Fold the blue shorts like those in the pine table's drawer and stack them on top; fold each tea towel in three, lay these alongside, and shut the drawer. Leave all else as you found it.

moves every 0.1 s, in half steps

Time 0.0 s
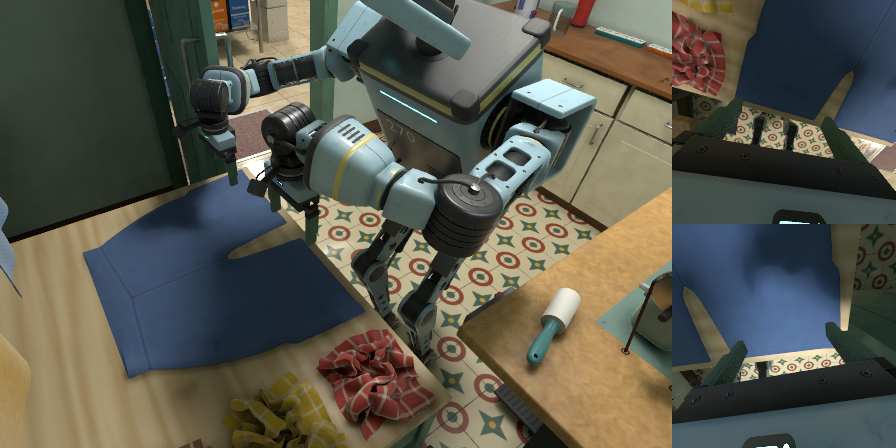C542 R427671489500600501437499578110e444638560 L480647412501600500436501577110e546602373

hold
L507494495496492500500
L516482484490482501500
L525474479486474502500
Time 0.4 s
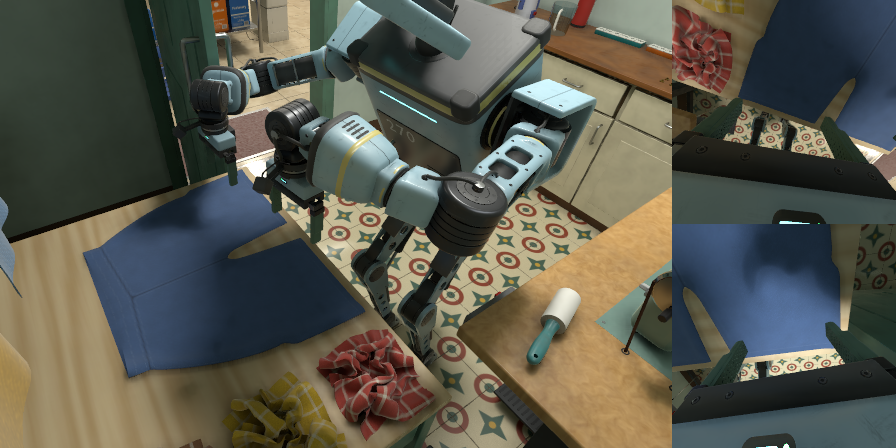C542 R427671489500600500437499578110e444638560 L483644410501600495430504571110e546600373

L527472477484472502500
L527474477484470502500e517468492
L525472477486470502500e519452494
L527472477486472500500e520444498
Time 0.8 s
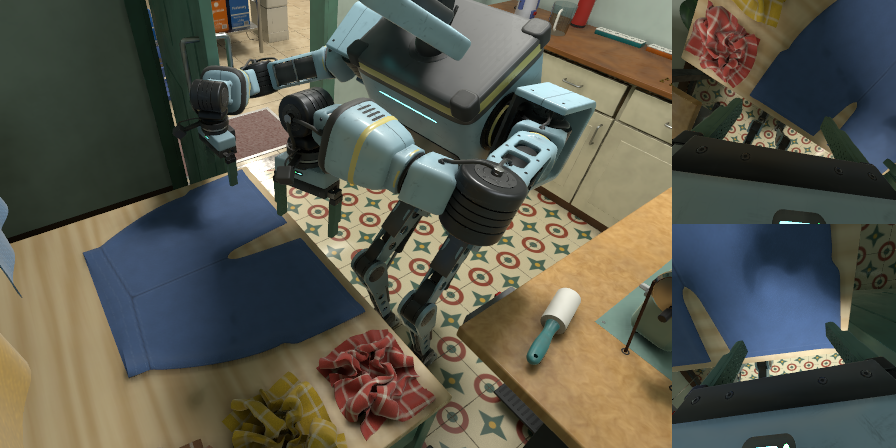C542 R427671489500600501437499578110e444638560 L488639405501599484416510553110e550593371

L527472477484472500500e518444502
L527474479484472502500e518452502
L525472479486472502500e518454504
L527472477486472500500e519450506
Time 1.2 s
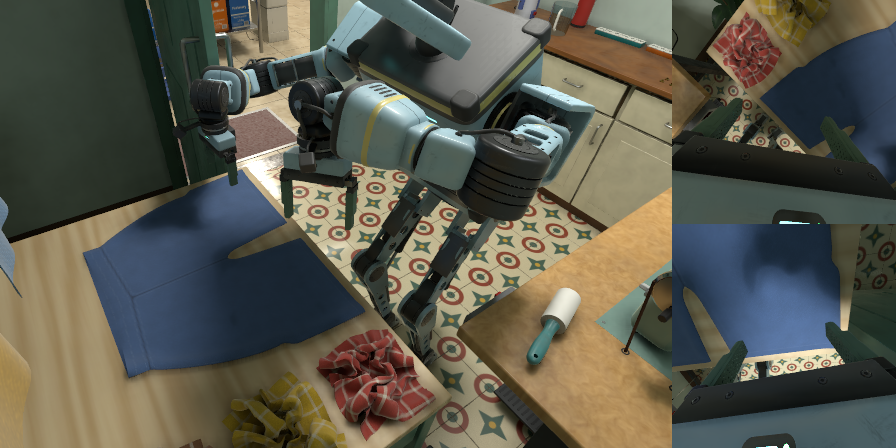C542 R427671489500600501437499578110e444638560 L494633400505596473407514533110e554582371

L527472477486472500500e519446510
L527472479484472502500e519448512
L527474479484472502500e519454512
L529472479484472502500
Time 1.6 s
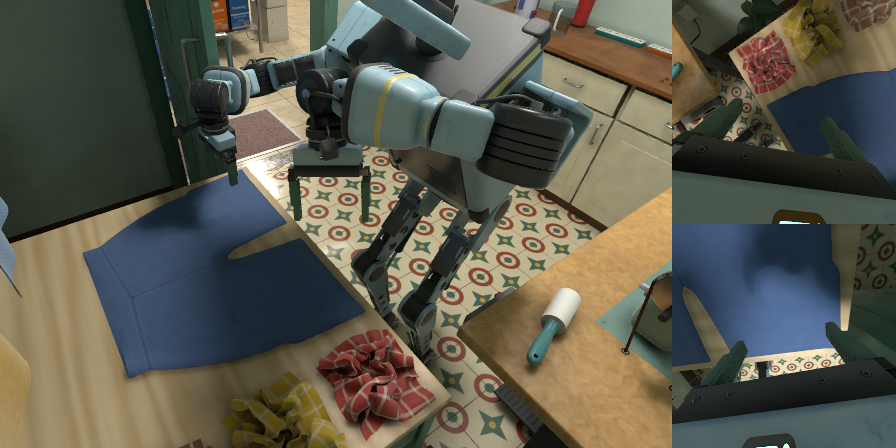C542 R427671489500600501437499578110e444638560 L500627396510593463402515511110e558571374

L529470477486472500500
L529472477486472500500
L527472477484472502500
L527472479484472502500
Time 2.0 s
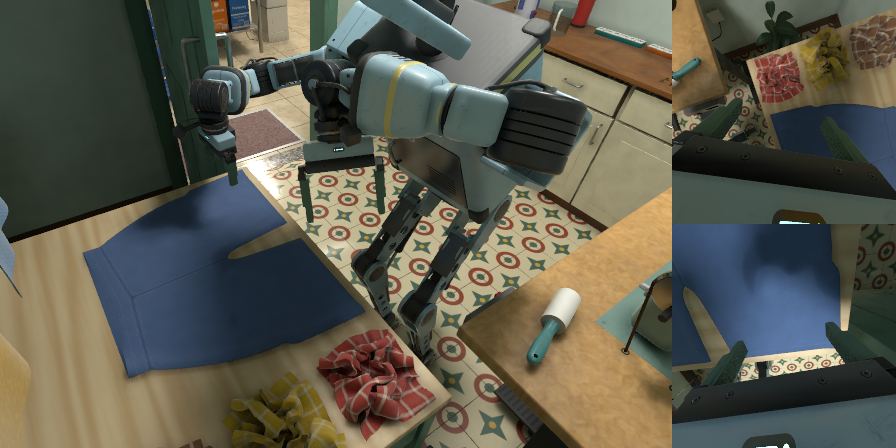C542 R427671489500600500437499578110e444638560 L506621391517588456402514489110e561567375

L528472481486470500500
L529472479486470500500
L529472479484472502500e517470512
L529472479484472502500e518458520
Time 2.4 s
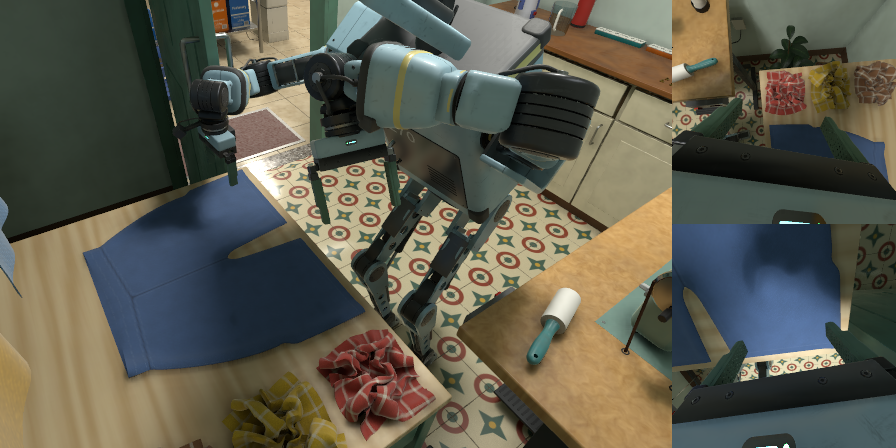C542 R427671489500600501437499578110e444638560 L512615386527583451406510467110e564562376

L528470481484472502500e518462520
L528470481486472500500e515474514
L529472479486472500500
L529470479484472502500
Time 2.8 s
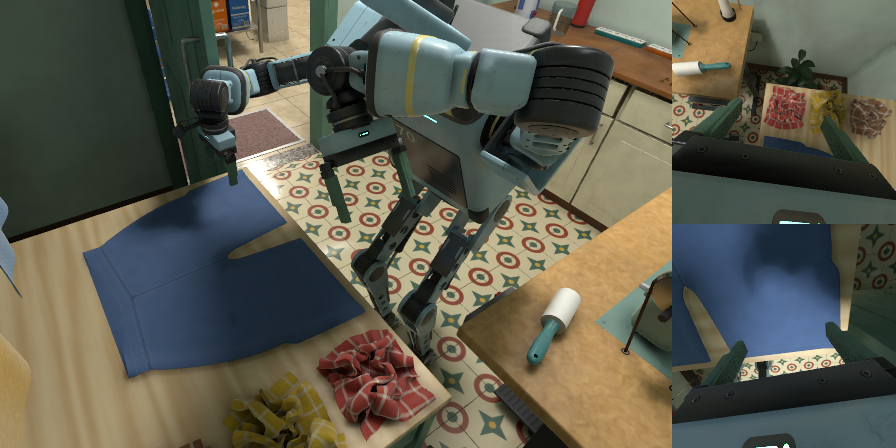C542 R427671489500600500437499578110e444638560 L518608382537578449415505447110e568556379

L528472481484472502500e516472518
L522480486488478501500e512472519
L511490495
hold
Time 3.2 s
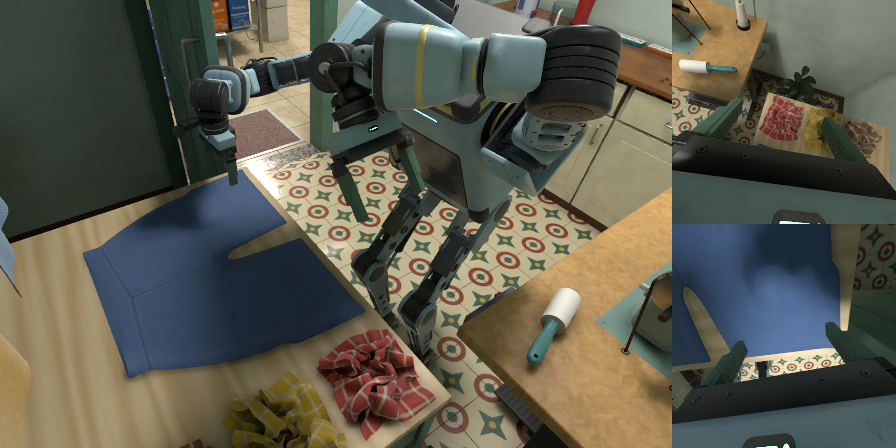C542 R427671489500600500437499578110e444638560 L522605380542574448423500437110e570551382

hold
R502500502 L498500500502502500500
R506502517500496500500e501486524 L490500503506512499500
R510506533498492502500e507470547 L481502506512522499500
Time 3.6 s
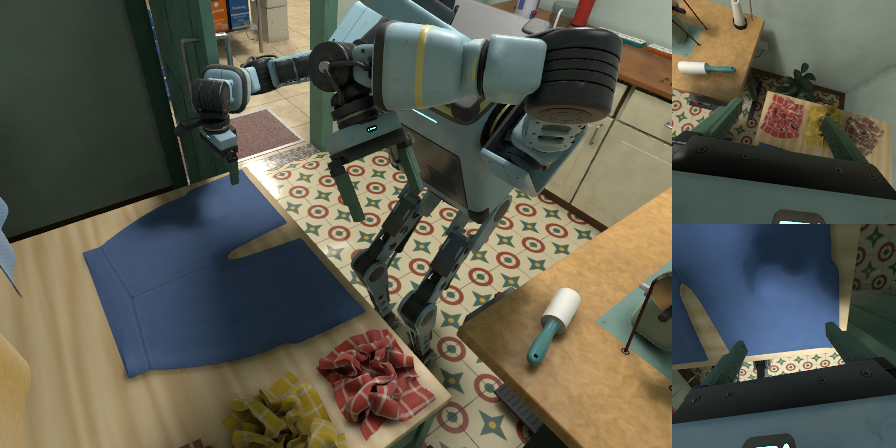C542 R428672491500600500436499576110e445637562 L521605380540576448419502441110e570552382

R511506542498490502500e512470556 L477502507514528498500
R513506542498490502500 L477500507514530498500
R516508540498490500500 L477504505516530498500
R514506540498490502500 L477502505516528500500
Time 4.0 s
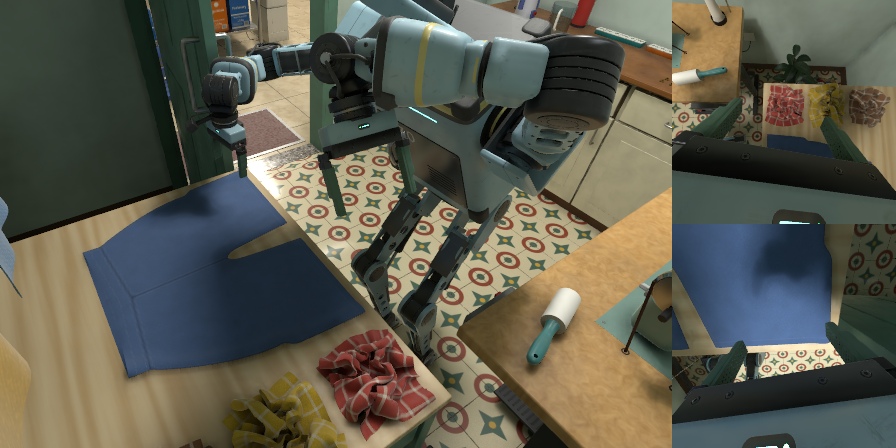C542 R430673499498600499431500572110e448631574 L516605382531580449410508458110e570553380

R514508540498490502500 L477502505514528500500
R514508540498490502500 L477500507514528498500
R511506542498490500500 L477502507516528498500
R511506542498490500500 L477502507516530500500
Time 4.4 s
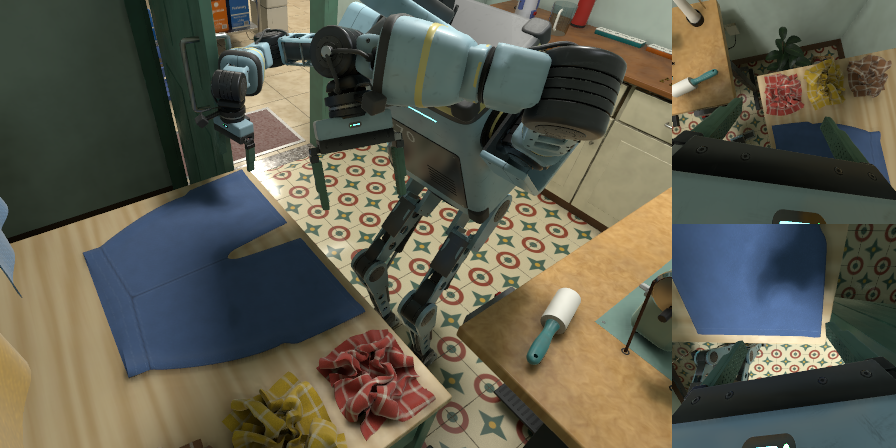C542 R433674508497600497425500567110e452624584 L511606383522586454403513479110e570556378

R514506540498490502500 L477502507514530500500
R514506540498490502500 L477502507514528498500
R513508542498490502500 L477502507514528498500e498506496
R513508542498490502500 L479502510516528498500
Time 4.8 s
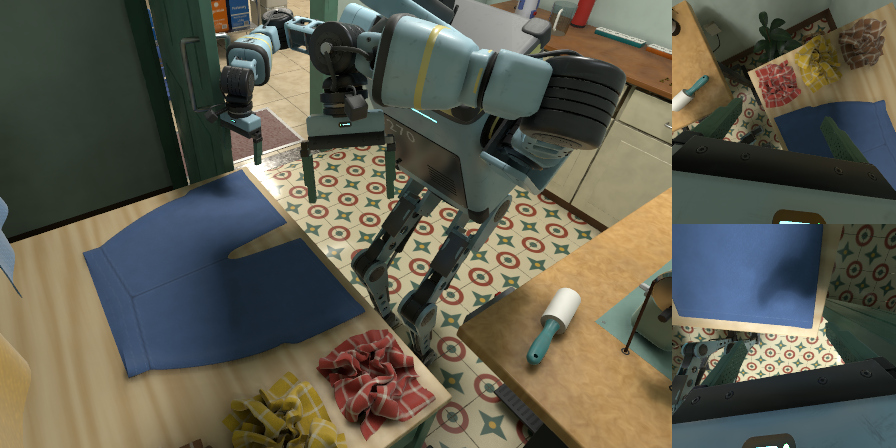C542 R436676517496600495420500560110e457613593 L506606385512591461401515505110e570558377

R514506540498490500500 L479500510516528498500
R514506540498490500500 L479500508516528498500
R512506540498490502500 L479502508514528500500
R511508542498490502500 L479502510514528500500
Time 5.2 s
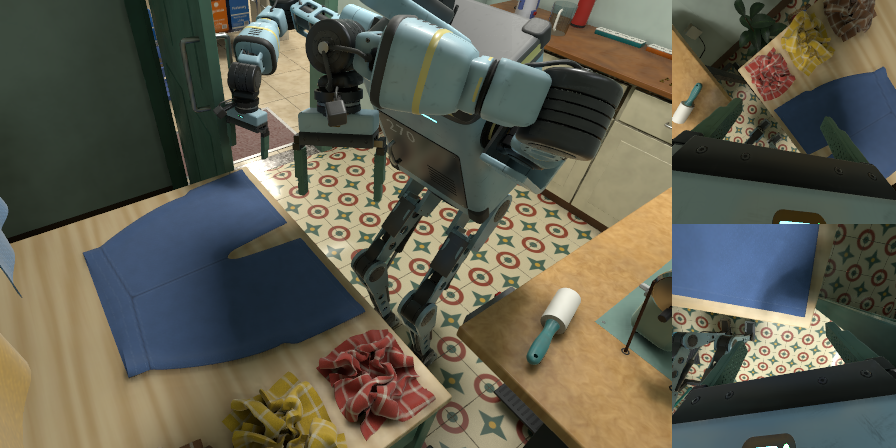C542 R438678526496600493416500554110e463599599 L501606387506595470405514527110e569561375

R513506542498490502500 L479500510514530498500
R514506540498490502500 L479500510516530498500
R514506540498490502500 L479502510516528500500
R514508540496490500500 L479502510514528500500
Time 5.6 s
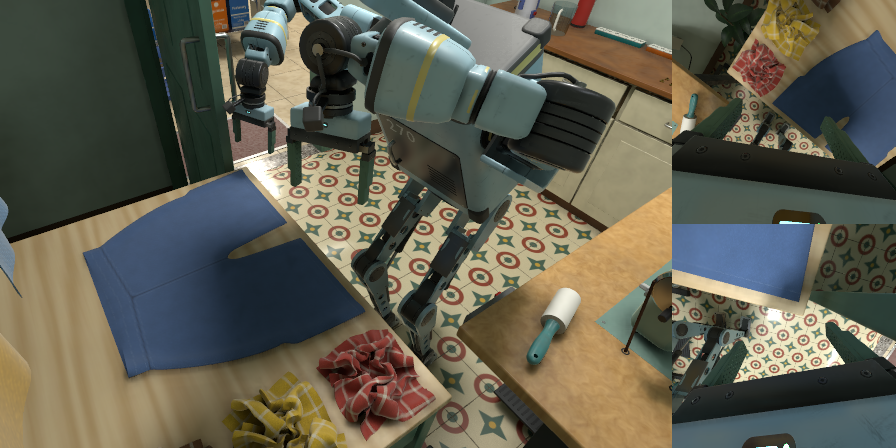C542 R441679534495599491412500548110e469587601 L497606389502598479412511546110e568564373

R513506542498490500500 L479502510514528498500e490510499
R511506542498490502500 L479500510516528498500e488508501
R512506540498490502500 L481500510516528498500
R514508540498490502500 L481500510514528498500
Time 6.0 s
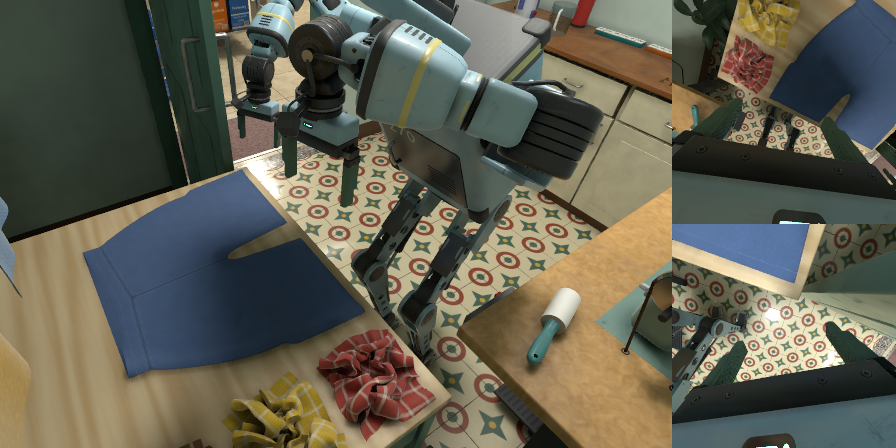C542 R444680543495599489409501541110e475578602 L493607391500600491424506565110e565566373

R514508540498490502500 L481500508514528500500
R512506538498490502500 L481500510514526500500
R507502523 L489500507508516499500
R503502508
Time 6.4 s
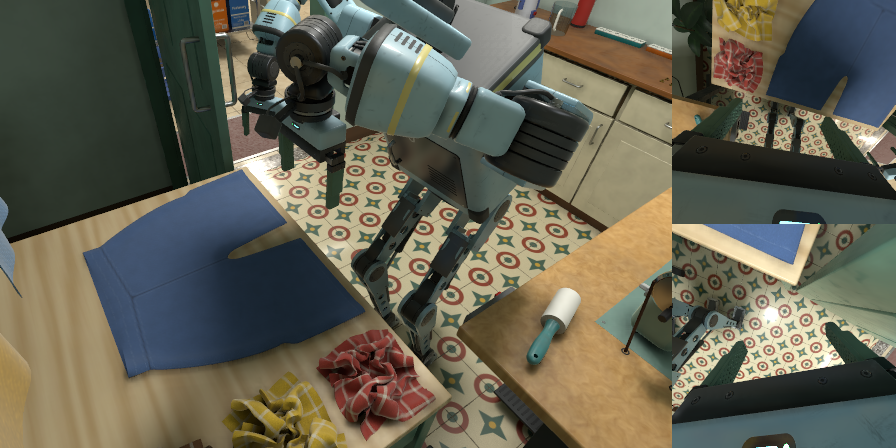C542 R446681550495599487406500535110e480573602 L489607392500600500436500577110e562569373

hold
R500500500 L500500498500500500500
hold
hold
hold
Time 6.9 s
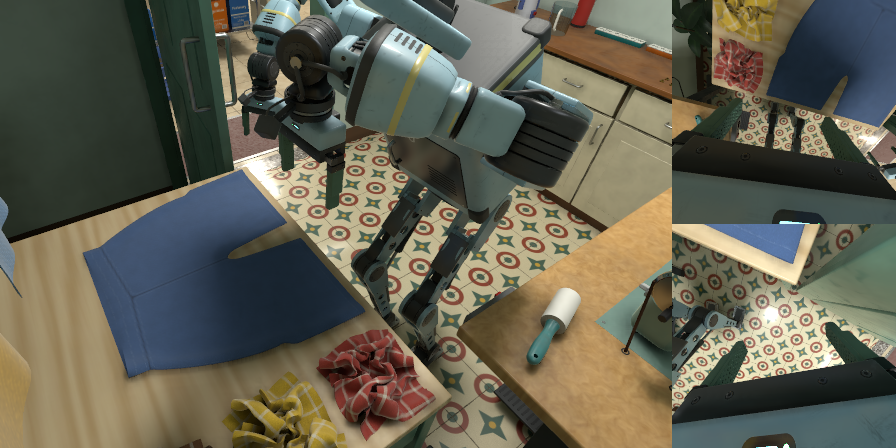C542 R446682550495599487406500535110e480573602 L489607392500600500437500578110e562569373

B494500500
B483500500
B469500500
B458500500
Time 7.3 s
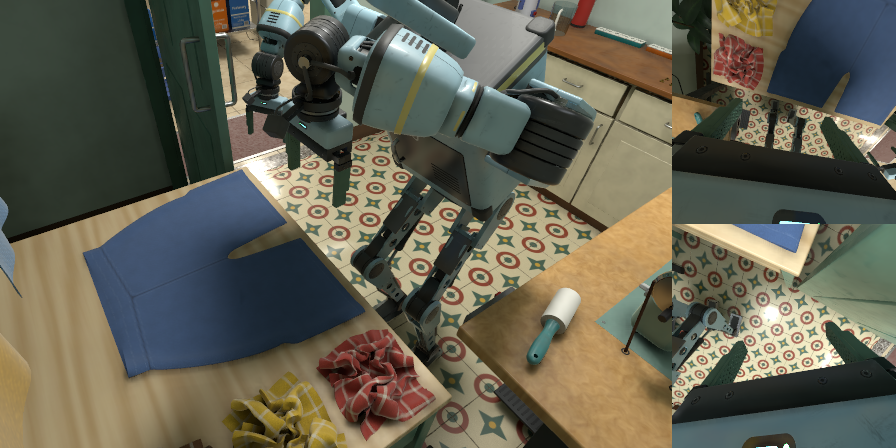C542 R451682554496599487406500535110e485573606 L493607396501600500437500577110e567569377

B448500500
B441500500
B437500500
B435500500
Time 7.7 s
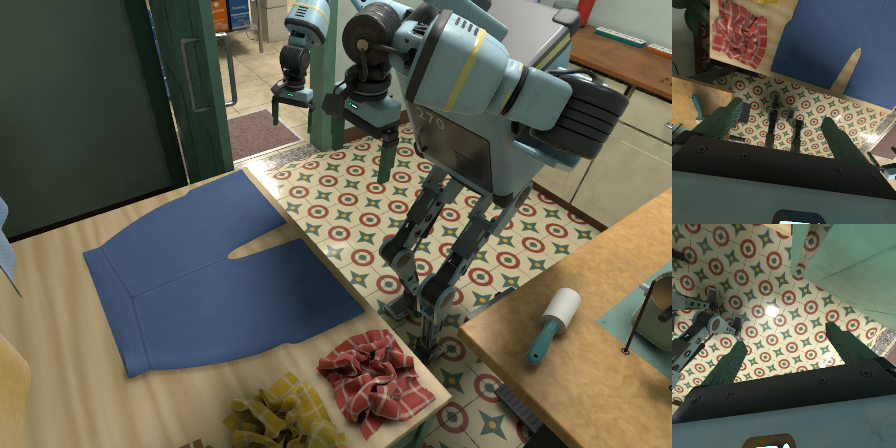C542 R470682569495599487406500535110e504573622 L513607412500600500437500577110e585569393

B435500500
B439500500
B444500500
B451500500
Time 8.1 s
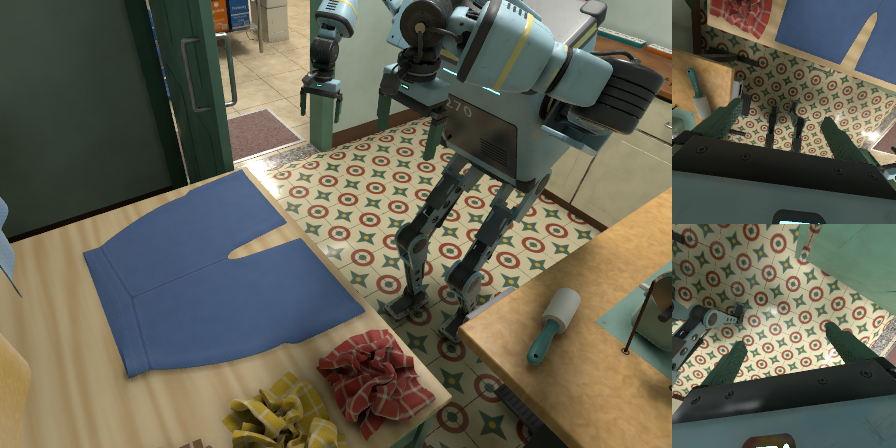C542 R491681586495599487406500535110e524573639 L534606429500600500437500577110e606569409

B460500500
B472500500
B485500500
hold
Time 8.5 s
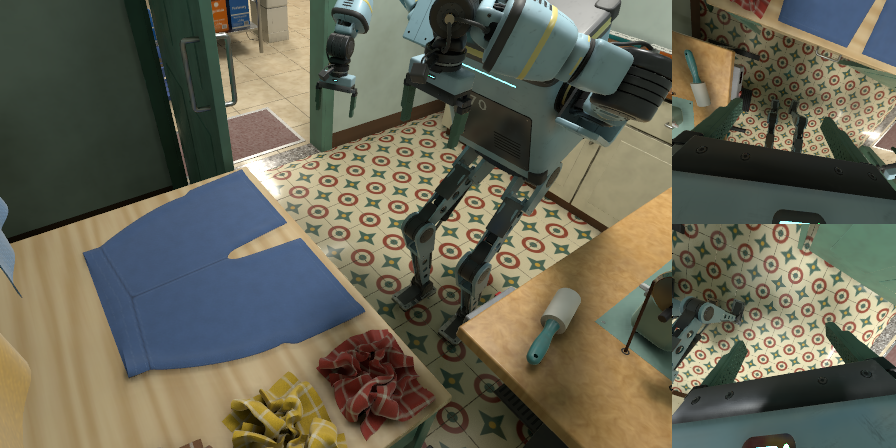C542 R501681595495599487406500535110e534573647 L544606437500600500437500577110e616569418

hold
hold
hold
hold
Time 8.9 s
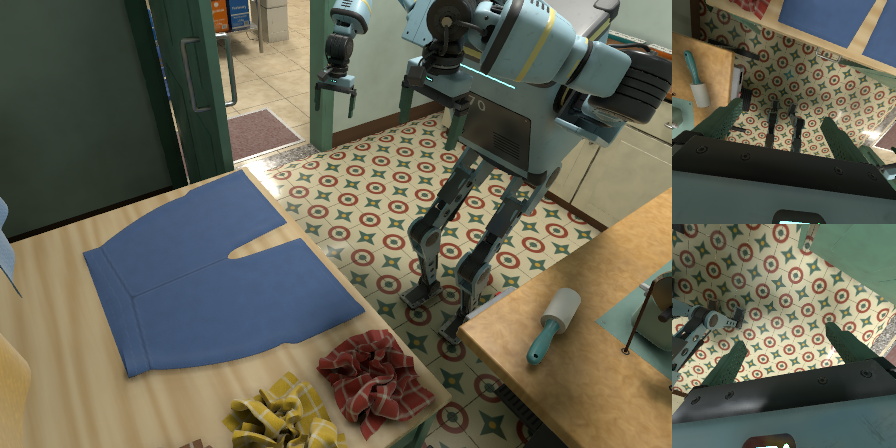C542 R500682594495599487406500535110e534573647 L543607436500600500437500577110e616569418

L500500502
hold
hold
hold
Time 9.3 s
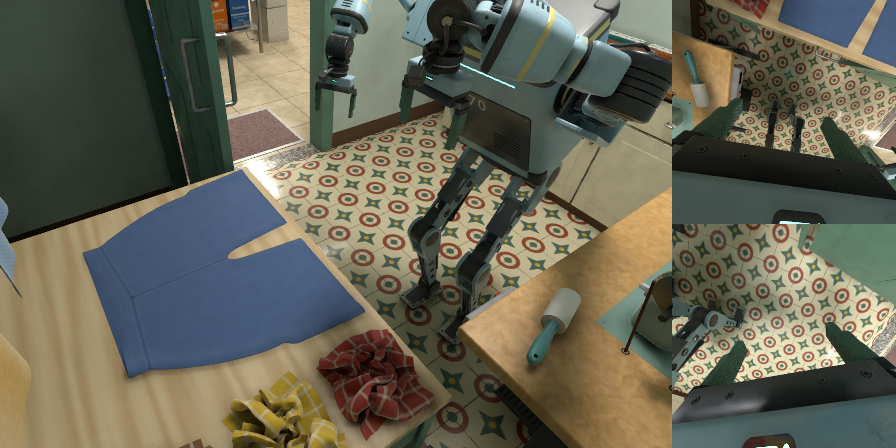C542 R500682594495599487406500535110e534573647 L543607437500600500437500577110e616569418

R494510463497494506460
R486518426497486510460
R482524407495484511460
R482522407494484513470
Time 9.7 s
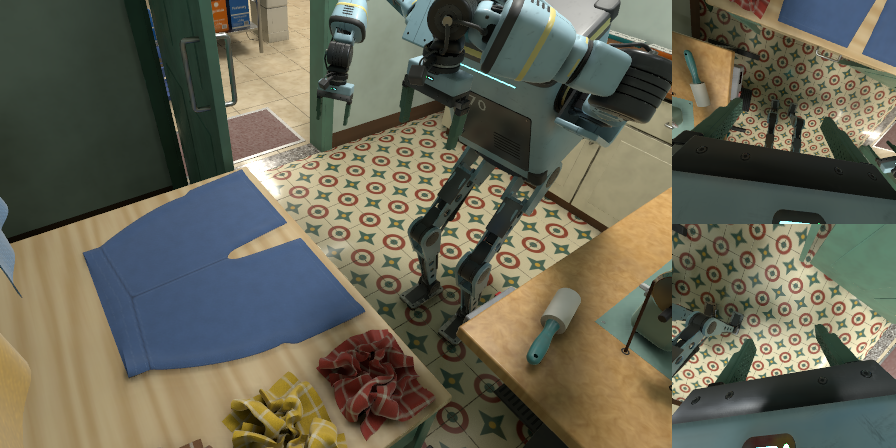C542 R498685582491598484404496528076e527583646 L543607437500600500437500577110e616569418

R484522410494484513500
R484522412494486513500
R482522409494486513500
R482522409496484514500
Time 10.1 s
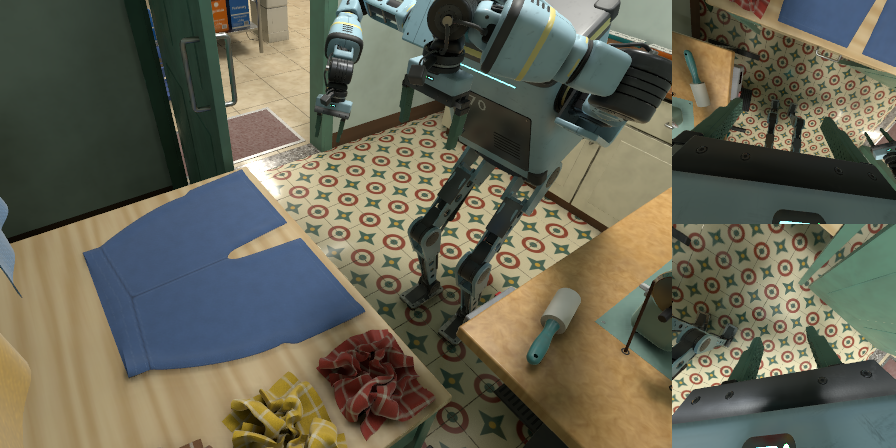C542 R495689565484597480402488519060e516604643 L543607437500600500437500577110e616569418

R482522409494484513500
R484522410494484513500
R484522410494484513500
R484520410494484513500e477584439
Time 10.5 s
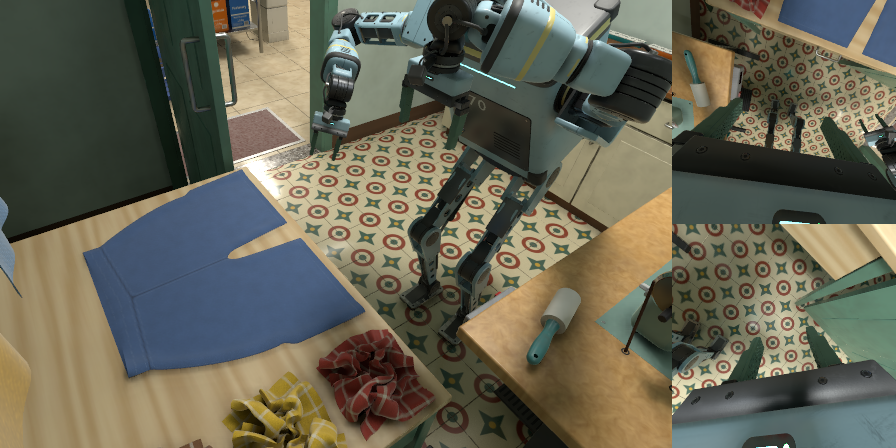C542 R491695543477594473403478506060e510627633 L543607437500600500437500577110e616569418

R484522410494486513500e479574435
R486522412496486516500
R497522423497486522500
R509522437497488528500
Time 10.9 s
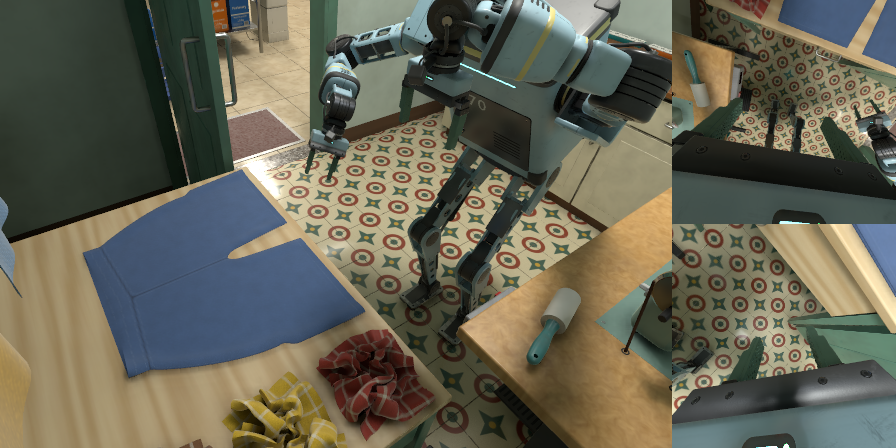C542 R489699526471590468405469497060e507642619 L543607437500600500437500577110e616569418

R517522442496490532500
R519522442498490532500
R517522442498490532500
R517522442498490532500
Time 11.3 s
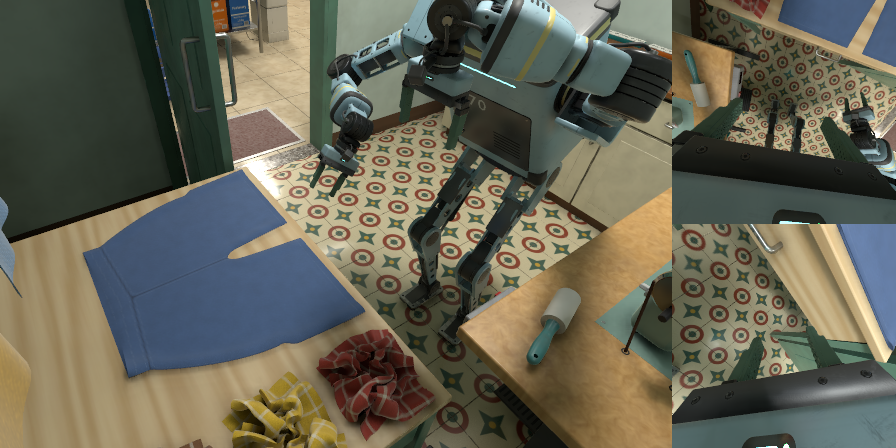C542 R492703513454581464415448491060e509654608 L543607437500600500437500577110e616569418

R517522442498490532500
R517520442496490532500
R517520442496490532500
R519520442498490532500e520536446
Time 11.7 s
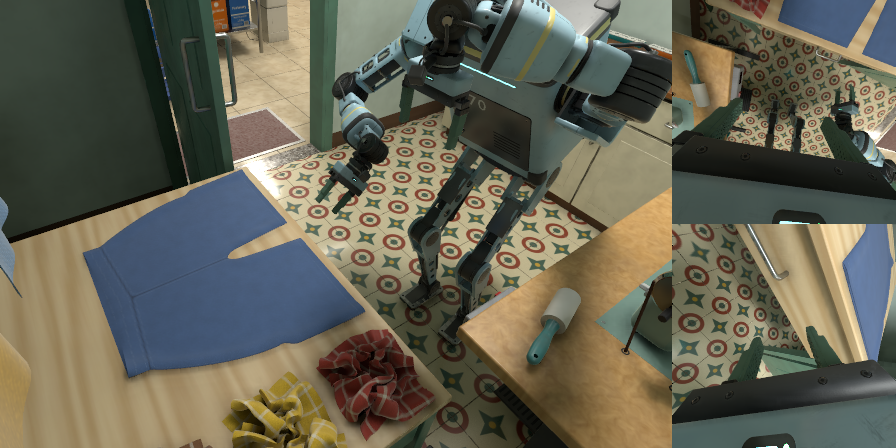C542 R496709499438566458433428486060e514664597 L543607437500600500437500577110e616569418

R519520442498490532500
R517518440498490532500
R519520440498490532500
R519520442498488532500
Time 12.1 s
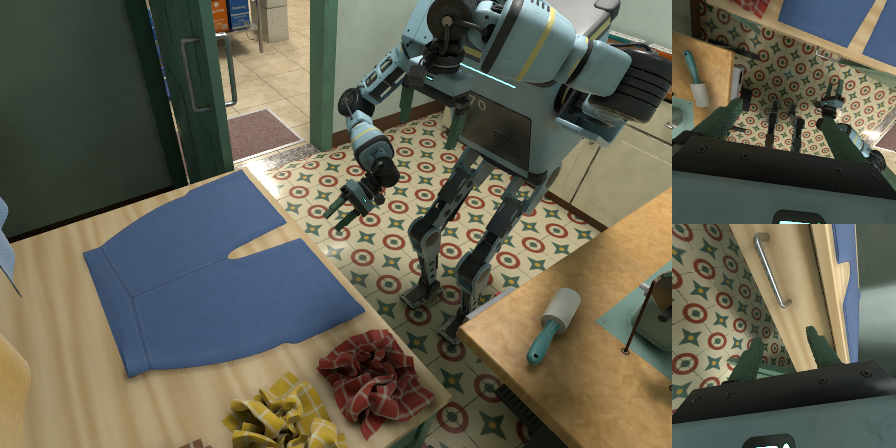C542 R500713486428550452453414482060e520671586 L543607437500600500437500577110e616569418

R521520442499488530500
R518518446497490528500
R512510465498494518500e512508465
hold
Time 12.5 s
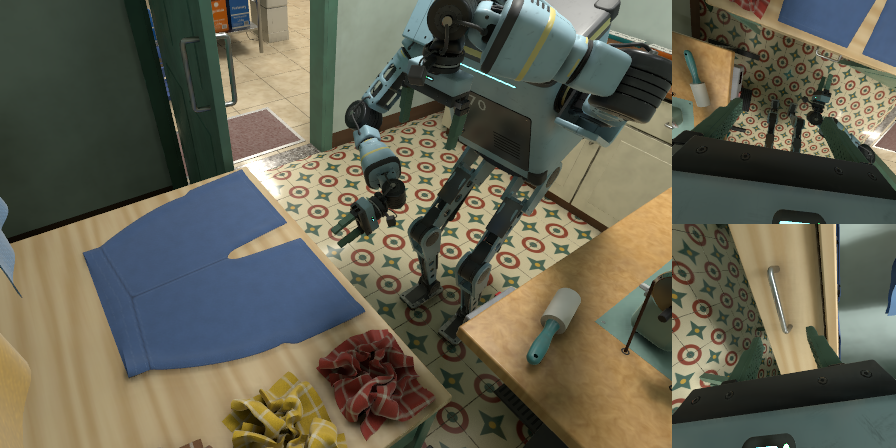C542 R504717476423534446472406481060e525675576 L543607437500600500437500577110e616569418

hold
R500500502500500500500
hold
hold
R487514474495500506484
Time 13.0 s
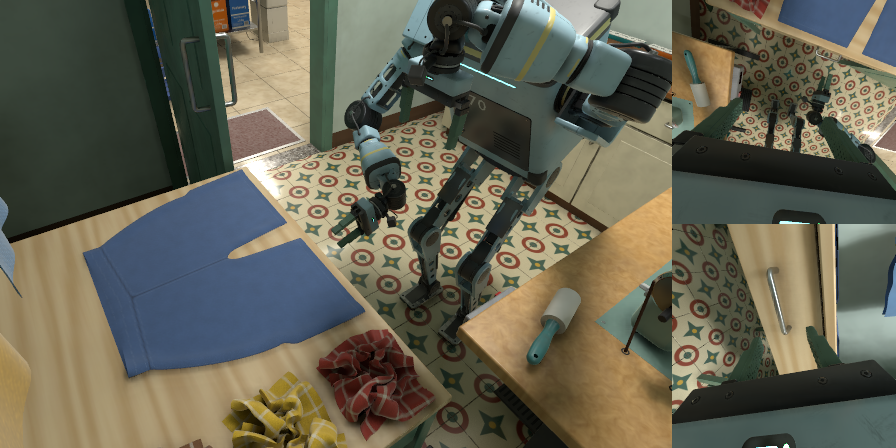C542 R504716476423534446472406481060e524675576 L543607437500600500437500577110e616569418

R474528447493500511500
R469532434490502515500
R471528440490500515500
R482516464
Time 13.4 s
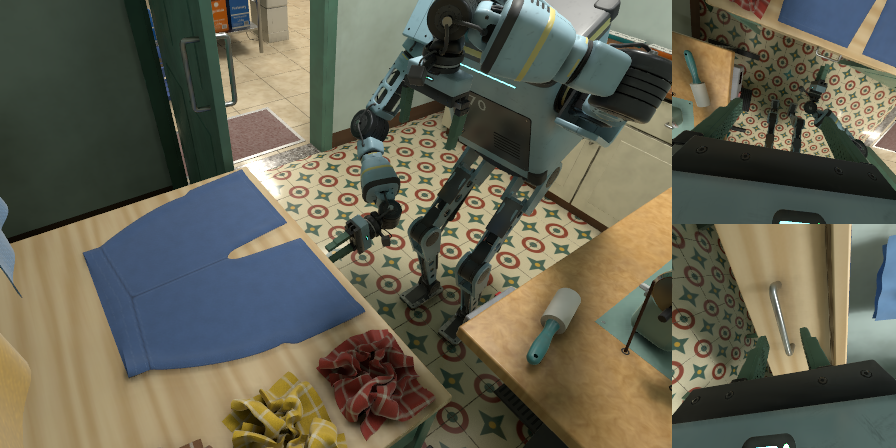C542 R498723464420522444482403487044e530677562 L543607437500600500437500577110e616569418

R493504487498500502500
R500500498
hold
hold
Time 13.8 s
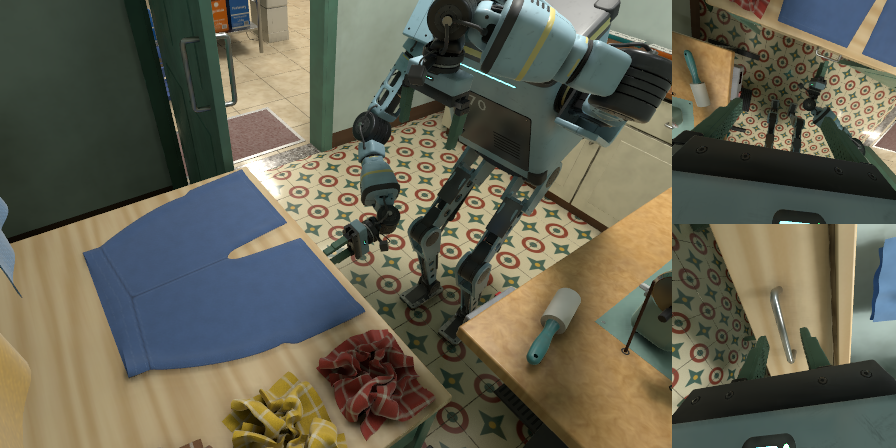C542 R497723462420521444483402488044e531676560 L543607437500600500437500577110e616569418

R496502498
R493502495
R491502493
R491502493
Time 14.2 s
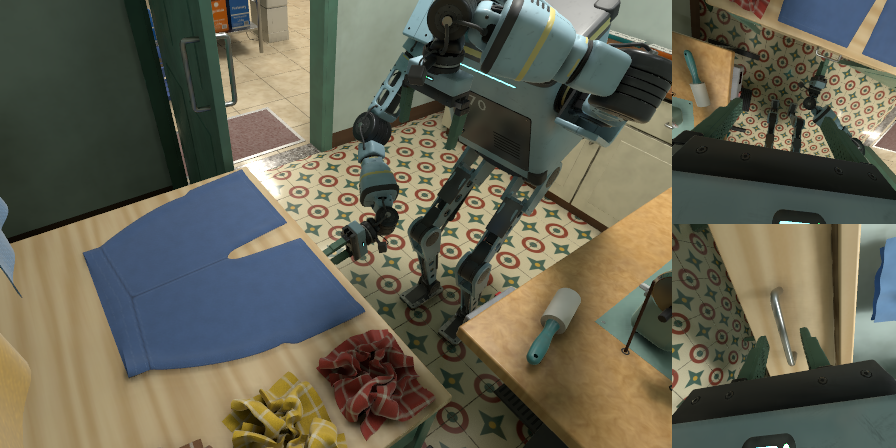C542 R496724461420521444482402488044e531676559 L543607437500600500437500577110e616569418

R489502493
R489502493
R491502495
R493502495
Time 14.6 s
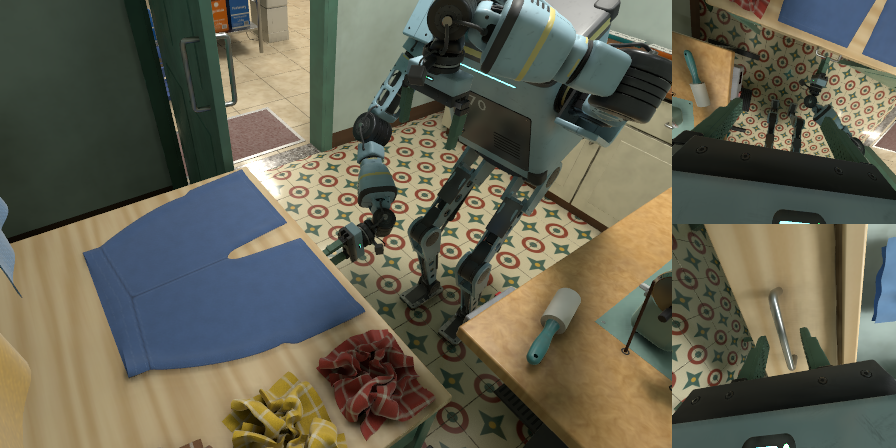C542 R493724460420521444483402488044e531676558 L543607437500600500437500577110e616569418

R493502493
R491502493
R491504493
R491504493
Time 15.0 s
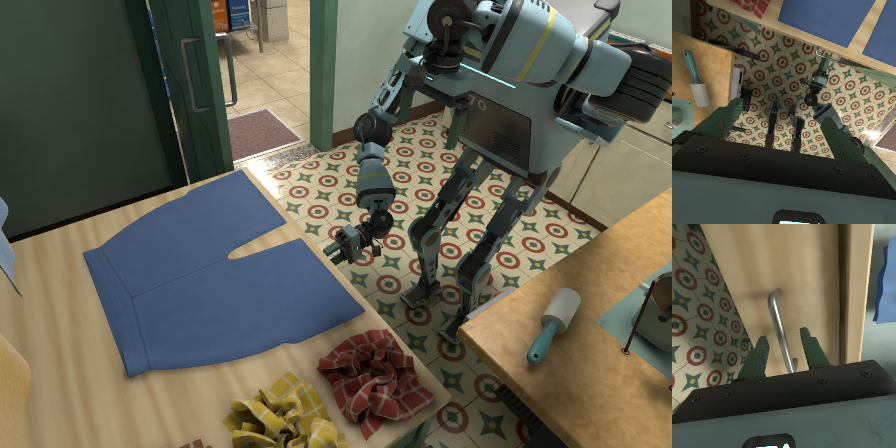C542 R492725458420521444482402488044e531675556 L543607437500600500437500577110e616569418

R491502495
R491500495
hold
hold
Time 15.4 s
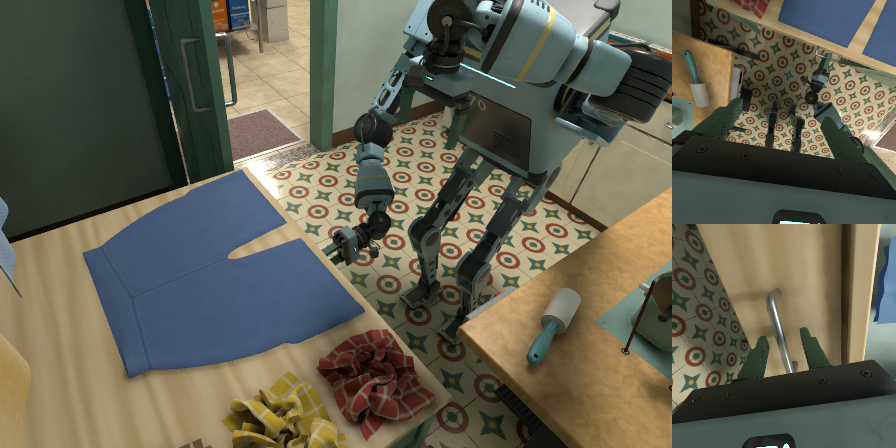C542 R490725457420521444483402488044e531675554 L543607437500600500437500577110e616569418

hold
R496502498
R493502493
R489502491
R491502495
